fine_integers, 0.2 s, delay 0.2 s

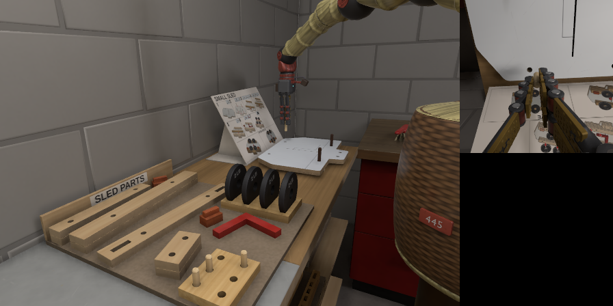R 27 -831 131, 0 1 -100, 76 65 1, 9. Base. Camera 707 321 390, -32 -90 -29, -94 34 -3
2732,-83071,13143,-13110,-28502,-198,869,0,0,0

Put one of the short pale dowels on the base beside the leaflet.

1648,-84666,8650,-13117,-28527,7,0,-1,2,-1
